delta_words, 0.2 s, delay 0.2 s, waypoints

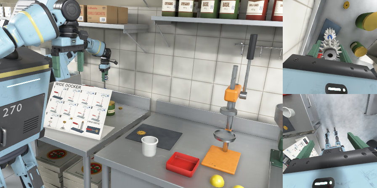R -249 194 871, 0 100 0, -43 0 -90, 110. L -263 470 1876, 0 100 1, -21 1 -98, 56. Base. Camera 684, 1 29 96, 100 -5 0

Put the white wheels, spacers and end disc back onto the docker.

R near 1 tipaway 0 L down 10 near 1 tipaway 0 close 10 B500500500
